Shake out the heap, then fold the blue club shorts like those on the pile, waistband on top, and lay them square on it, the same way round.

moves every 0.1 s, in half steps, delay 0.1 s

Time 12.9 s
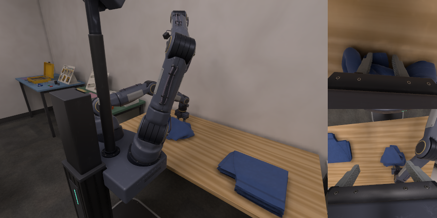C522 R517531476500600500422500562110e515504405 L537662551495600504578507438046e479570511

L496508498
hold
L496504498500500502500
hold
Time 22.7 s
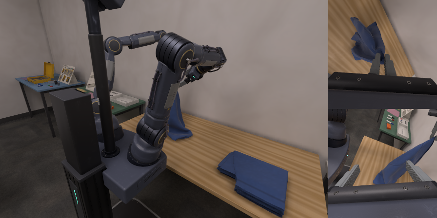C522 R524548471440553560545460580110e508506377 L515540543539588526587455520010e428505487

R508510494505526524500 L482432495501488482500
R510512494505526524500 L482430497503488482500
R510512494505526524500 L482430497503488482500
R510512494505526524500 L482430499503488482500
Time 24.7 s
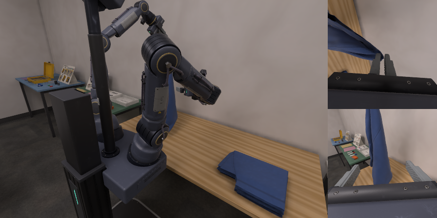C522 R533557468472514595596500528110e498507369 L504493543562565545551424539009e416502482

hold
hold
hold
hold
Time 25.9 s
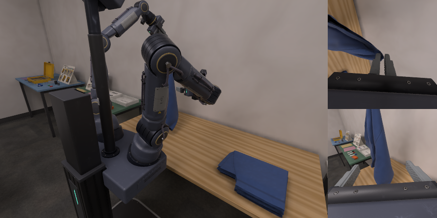C522 R533557468472514595596500528110e498507369 L504493543562565545551424539009e416502482

hold
hold
hold
hold
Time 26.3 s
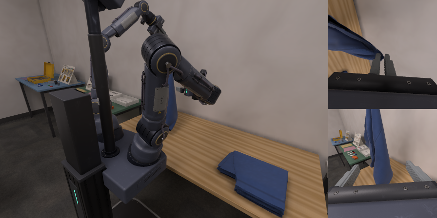C522 R533557468472514595596500528110e498507369 L504493543562565545551424539009e416502482

hold
hold
hold
hold
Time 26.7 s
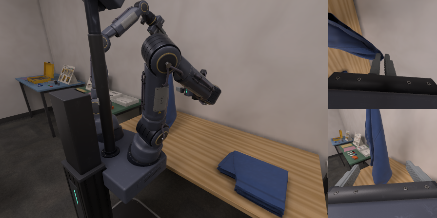C522 R533557468472514595596500528110e498507369 L504493543562565545551424539009e416502482

hold
hold
hold
hold
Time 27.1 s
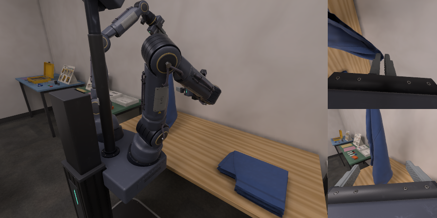C522 R533557468472514595596500528110e498507369 L504493543562565545551424539009e416502482

hold
hold
hold
hold
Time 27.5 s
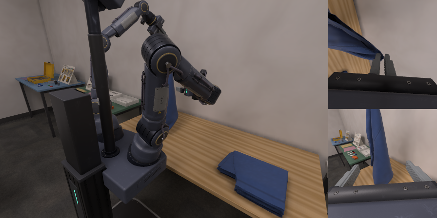C522 R533557468472514595596500528110e498507369 L504493543562565545551424539009e416502482

hold
hold
hold
hold
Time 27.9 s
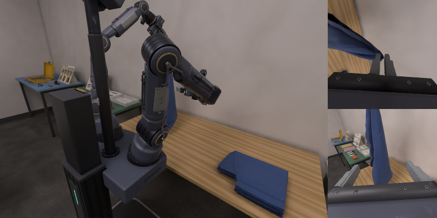C522 R533557468472514595596500528110e498507369 L504493543562565545551424539009e416502482

hold
hold
hold
hold
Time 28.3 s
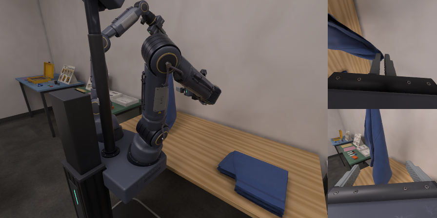C522 R533557468472514595596500528110e498507369 L504493543562565545551424539009e416502482

hold
hold
hold
hold
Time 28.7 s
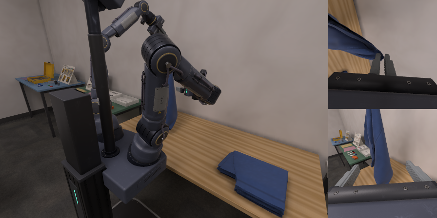C522 R533557468472514595596500528110e498507369 L504493543562565545551424539009e416502482

hold
hold
hold
hold
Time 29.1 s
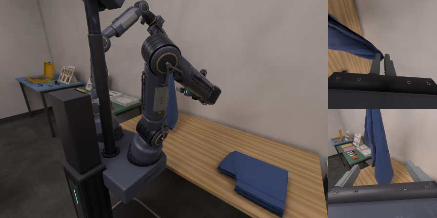C522 R533557468472514595596500528110e498507369 L504493543562565545551424539009e416502482

hold
hold
hold
hold
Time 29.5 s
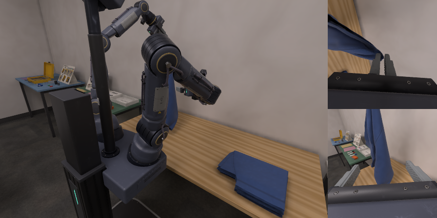C522 R533557468472514595596500528110e498507369 L504493543562565545551424539009e416502482

hold
hold
hold
hold
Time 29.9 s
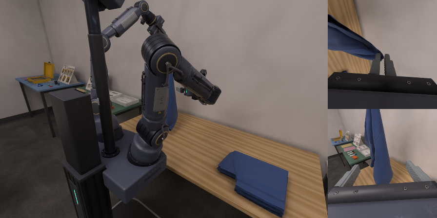C522 R533557468472514595596500528110e498507369 L504493543562565545551424539009e416502482

hold
hold
hold
hold
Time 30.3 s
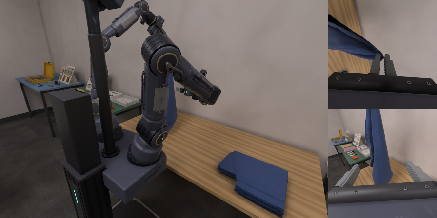C522 R533557468472514595596500528110e498507369 L504493543562565545551424539009e416502482

hold
hold
hold
hold
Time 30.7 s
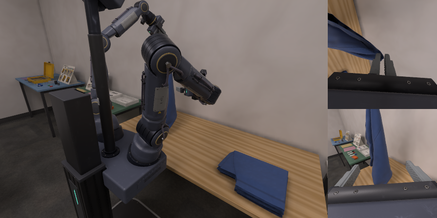C522 R533557468472514595596500528110e498507369 L504493543562565545551424539009e416502482

hold
hold
hold
hold
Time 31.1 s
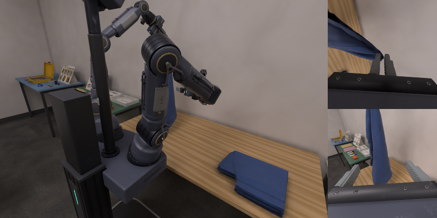C522 R533557468472514595596500528110e498507369 L504493543562565545551424539009e416502482

hold
hold
hold
hold
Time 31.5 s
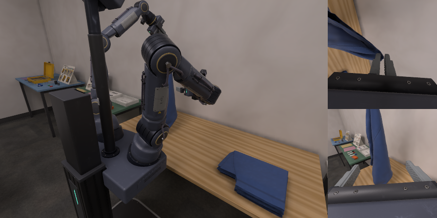C522 R533557468472514595596500528110e498507369 L504493543562565545551424539009e416502482

hold
hold
hold
hold
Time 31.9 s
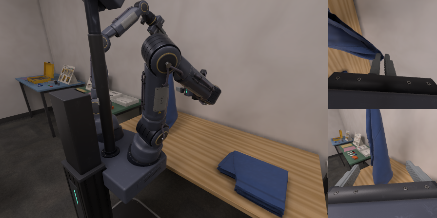C522 R533557468472514595596500528110e498507369 L504493543562565545551424539009e416502482

hold
hold
hold
hold
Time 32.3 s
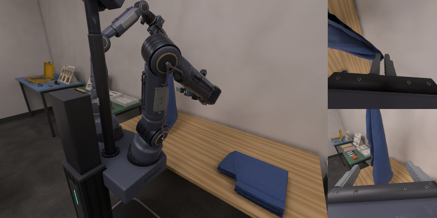C522 R533557468472514595596500528110e498507369 L504493543562565545551424539009e416502482

hold
hold
hold
hold
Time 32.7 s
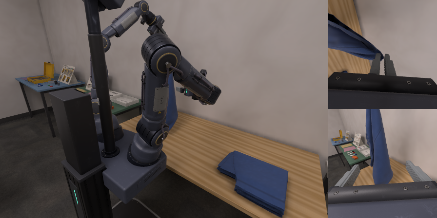C522 R533557468472514595596500528110e498507369 L504493543562565545551424539009e416502482

hold
hold
hold
hold
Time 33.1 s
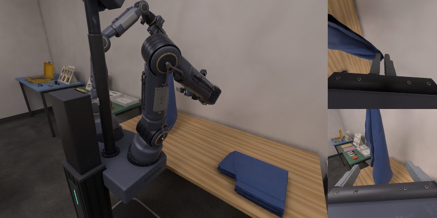C522 R533557468472514595596500528110e498507369 L504493543562565545551424539009e416502482

hold
hold
hold
hold
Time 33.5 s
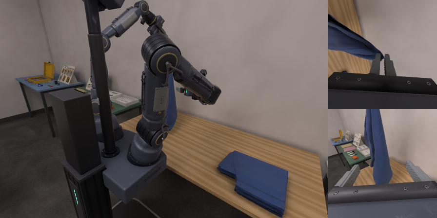C522 R533557468472514595596500528110e498507369 L504493543562565545551424539009e416502482

hold
hold
hold
hold
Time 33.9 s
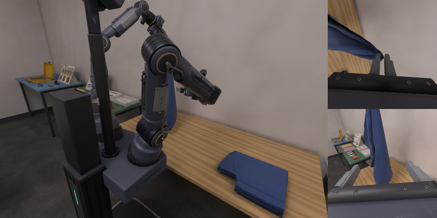C522 R533557468472514595596500528110e498507369 L504493543562565545551424539009e416502482

hold
hold
hold
hold
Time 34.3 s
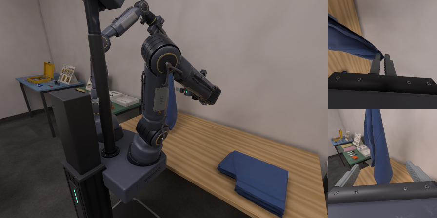C522 R533557468472514595596500528110e498507369 L504493543562565545551424539009e416502482

hold
hold
hold
hold
hold
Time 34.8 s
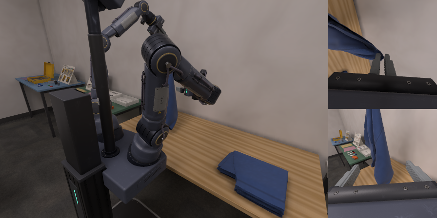C522 R533557468472514595596500528110e498507369 L504493543562565545551424539009e416502482

hold
hold
hold
hold
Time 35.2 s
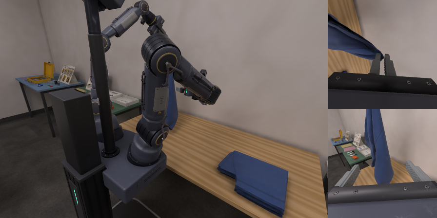C522 R533557468472514595596500528110e498507369 L504493543562565545551424539009e416502482

hold
hold
hold
hold
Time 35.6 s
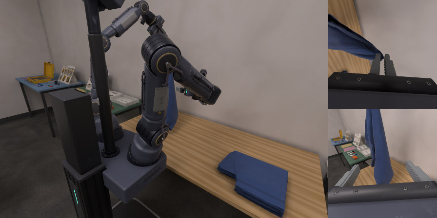C522 R533557468472514595596500528110e498507369 L504493543562565545551424539009e416502482

hold
hold
hold
hold
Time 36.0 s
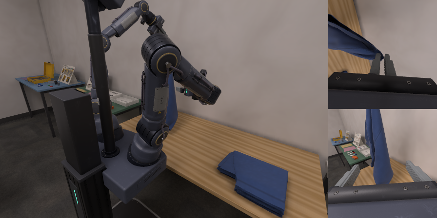C522 R533557468472514595596500528110e498507369 L504493543562565545551424539009e416502482

hold
hold
hold
hold
